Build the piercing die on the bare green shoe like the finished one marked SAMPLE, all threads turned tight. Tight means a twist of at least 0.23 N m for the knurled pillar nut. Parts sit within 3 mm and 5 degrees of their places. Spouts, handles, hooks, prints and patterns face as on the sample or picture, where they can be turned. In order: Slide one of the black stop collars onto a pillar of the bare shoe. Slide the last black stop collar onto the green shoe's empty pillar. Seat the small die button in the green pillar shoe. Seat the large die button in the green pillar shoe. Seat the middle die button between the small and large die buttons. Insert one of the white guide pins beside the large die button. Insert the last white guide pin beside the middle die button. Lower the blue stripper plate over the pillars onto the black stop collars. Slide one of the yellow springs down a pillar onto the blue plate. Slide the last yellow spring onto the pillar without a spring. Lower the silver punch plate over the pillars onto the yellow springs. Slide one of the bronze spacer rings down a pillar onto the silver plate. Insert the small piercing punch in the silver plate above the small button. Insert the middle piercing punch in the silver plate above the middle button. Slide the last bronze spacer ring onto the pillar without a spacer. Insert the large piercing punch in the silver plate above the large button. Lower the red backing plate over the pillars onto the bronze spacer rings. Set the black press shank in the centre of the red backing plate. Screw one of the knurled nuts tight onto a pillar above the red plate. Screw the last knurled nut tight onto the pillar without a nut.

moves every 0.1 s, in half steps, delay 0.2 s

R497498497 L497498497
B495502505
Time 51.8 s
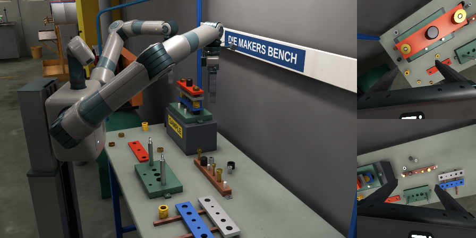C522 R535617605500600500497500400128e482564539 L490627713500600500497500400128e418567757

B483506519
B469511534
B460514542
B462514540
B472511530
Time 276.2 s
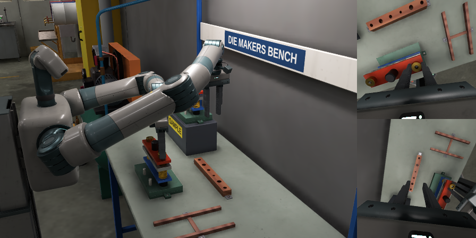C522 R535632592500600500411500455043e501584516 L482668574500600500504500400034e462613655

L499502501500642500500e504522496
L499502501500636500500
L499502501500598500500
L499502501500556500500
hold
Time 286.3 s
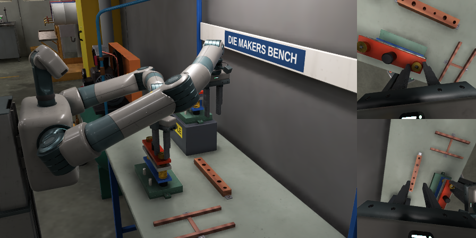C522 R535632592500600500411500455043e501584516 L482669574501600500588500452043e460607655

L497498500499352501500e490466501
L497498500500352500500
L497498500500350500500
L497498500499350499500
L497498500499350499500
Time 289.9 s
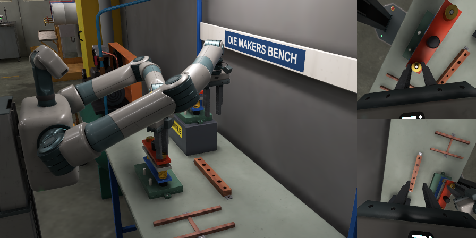C522 R535632592500600500411500455043e501584516 L482669574500600500568500574034e458598655

L496496501500650500500
L496496501500650500500
L496496501500648500500
L496496501500648500500
L497496500500650500500
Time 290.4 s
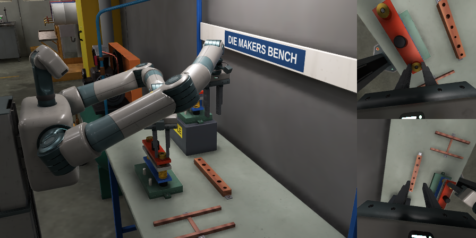C522 R535632592500600500411500455043e501584516 L482669574500600500598500479034e460605655

L497496500500650500500e506528500
L497496500500650500500
L497496500500650500500
L497496500500650500500
L496496501500650500500
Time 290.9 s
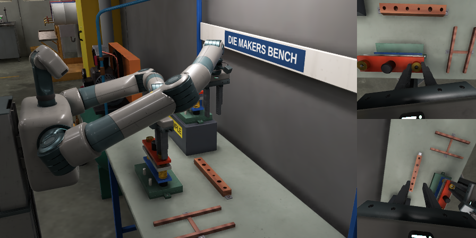C522 R535632592500600500411500455043e501584516 L482669574500600500540500409034e461610655

L496496501501650499500
L497496500501650499500
L497496500500650500500
L497496500500642500500
L497496500500602500500
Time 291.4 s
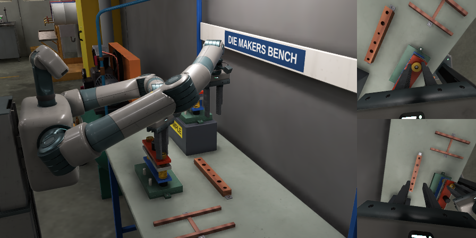C522 R535632592500600500411500455043e501584516 L482669574500600500441500419034e462616655

L497496500500558500500
hold
hold
hold
hold
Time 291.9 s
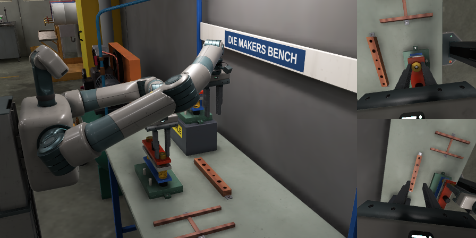C522 R535632592500600500411500455043e501584516 L482669574500600500407500463034e463619654

L497496500500500500510
hold
hold
hold
L499500501500492500500
L499504501500476500500
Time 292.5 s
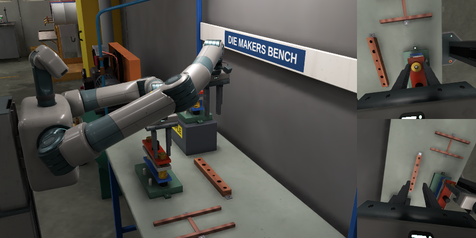C522 R535632592500600500411500455043e501584516 L482669574500600500407500463044e463619654

L499506501501446499500e495478507
L497504500501408499500e489450512
L497500500500378500500
L497498500499360499500
L497498500499354499500e493468504
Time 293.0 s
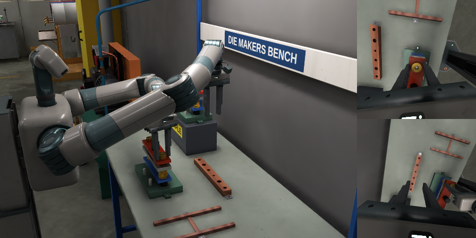C522 R535632592500600500411500455043e501584516 L483670574500600500425500434044e462616654

L499498501499352499500
L496498501500350500500
L497498500499350501500
L497498500500350500500e491468502
L497498500499350499500
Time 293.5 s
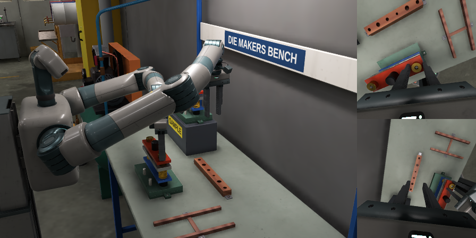C522 R535632592500600500411500455043e501584516 L482670574500600500527500404044e460607655

L497496500500350500500
L497498500499350499500
L499498501499350499500
L497498500499352499500e489464499
L499498501500352500500
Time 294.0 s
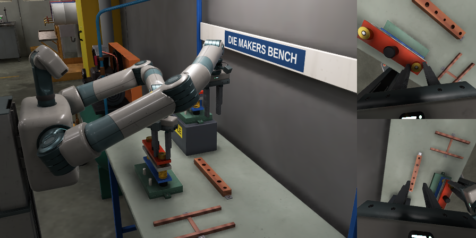C522 R535632592500600500411500455043e501584516 L482670574500600500594500465044e459601655

L497498500500350500500
L497498500500350500500
L497498500499350499500e486458494
L497498500499350499500
L497498500499350499500
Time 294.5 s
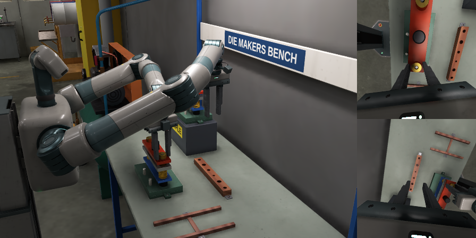C522 R535632592500600500411500455043e501584516 L482670574500600501570500571044e456592653

L497498500499350499500
L499498501500352500500e484452485
L499498501500352500500
L499498501500350500500
L497498500500350500500
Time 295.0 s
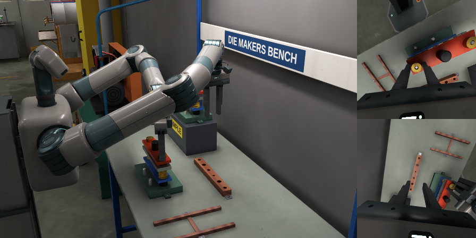C522 R535632592500600500411500455043e501584516 L482670574500600500474500597044e453581650

L497496500499350499500
L497496500499376499500
L497498500500420500500
hold
hold
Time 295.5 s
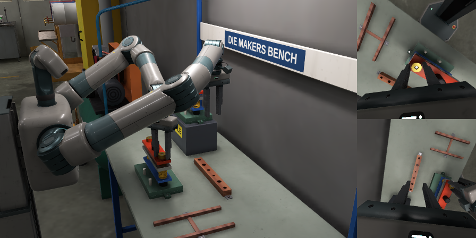C522 R535632592500600500411500455043e501584516 L482670574500600500407500538044e449572646

L499498501500496500460
L499498501500500500460
L496498501500500500460
L499498501500500500490
L497498500499524499490
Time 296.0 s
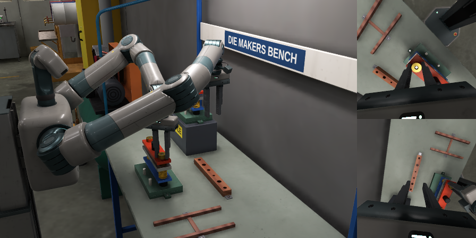C522 R535632592500600500411500455043e501584516 L482670574500600500405500532033e449571645

L497498500499566499490
L497498500500606500500
L497498500500630500500
L497498500500638500500e520552525
L497498500500640500500
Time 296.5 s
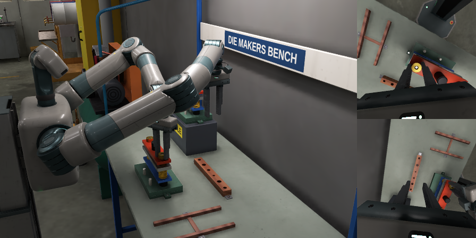C522 R535632592500600500411500455043e501584516 L482670574500600500430500571033e451577648

L497498500500642500500
L497496500500642500500
L497496500500642500500
L497496500500642500500
L497496500500642500500e515546514
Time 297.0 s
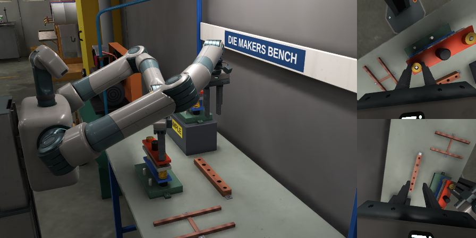C522 R535632592500600500411500455043e501584516 L482670574500600500521500598033e455587652

L497496500500642500500
L497496500500642500500
L497496500500644500500
L497496500500644500500e511540506
L497496500500642500500
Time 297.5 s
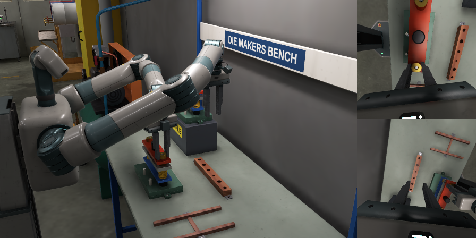C522 R535632592500600500411500455043e501584516 L482670574500600500593500536033e457596654

L497496500500642500500
L497496500500642500500
L497496500500642500500
L497496500500642500500e508532501
L497496500500642500500
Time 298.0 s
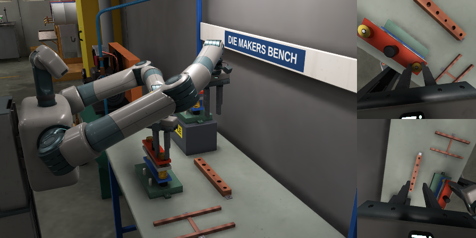C522 R535632592500600500411500455043e501584516 L482670574500600500581500441033e459603655

L497496500500642500500
L497496500501642499500
L497496500501644499500
L497496500501644499500
L497496500501644499500
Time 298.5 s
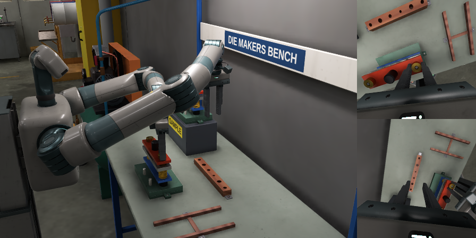C522 R535632592500600500411500455043e501584516 L482670574500600500495500400033e461610655

L497496500501642499500e504522499
L497494500500642500500
L497494500501618499500
L497494500500576500500
hold
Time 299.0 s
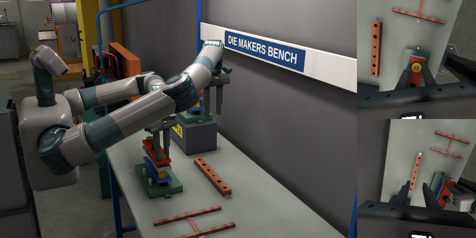C522 R535632592500600500411500455043e501584516 L482670574500600500419500442033e462614655

hold
hold
hold
L497494500500502500511
hold
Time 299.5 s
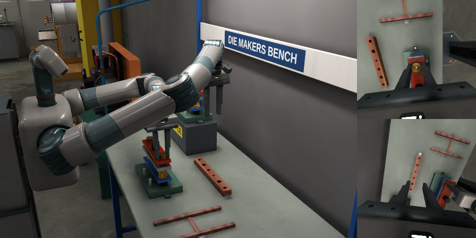C522 R535632592500600500411500455043e501584516 L482670574500600500407500462033e462615655

hold
hold
L499500501500492500500
L499500501500452500500
L499500501500408500500
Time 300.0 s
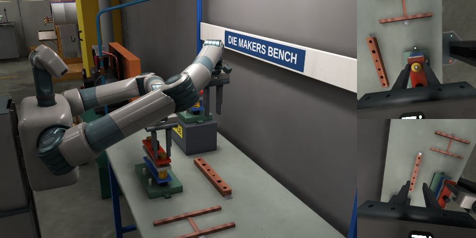C522 R535632592500600500411500455043e501584516 L482670574500600500407500463044e462615655

L497498500500374500500
L497498500500358500500e494476505
L496498501500352500500
L497498500500352500500
L497498500500350500500
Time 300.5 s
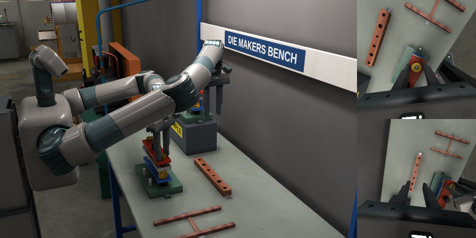C522 R535632592500600500411500455043e501584516 L483670574500600500462500408044e461611655

L497498500500350500500
L499498501500350500500e491468502
L499498501500350500500
L497498500499350499500
L497498500499350499500
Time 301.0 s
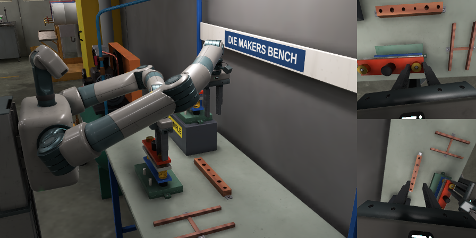C522 R535632592500600500411500455043e501584516 L482670574500600500561500421044e460605655

L496498501500352500500
L496498501500352500500
L499498501500352500500e489460496
L499498501500350500500
L497498500500350500500
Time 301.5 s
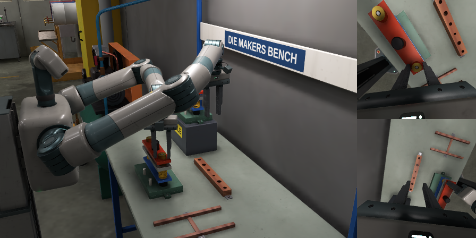C522 R535632592500600500411500455043e501584516 L482670574500600500599500512044e458598655

L497498500499350499500
L497498500499350499500
L497498500499350499500
L499498501500350500500e485454486
L497498500500350500500
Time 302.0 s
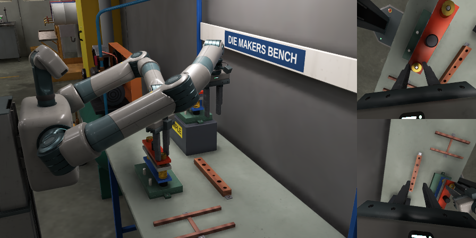C522 R535632592500600500411500455043e501584516 L482670574500600500539500592044e455589653

L499496499500352500500
L497496500500352500500
L497498500500352500500
L499498501500350500500
L499498501500350500500e476444467
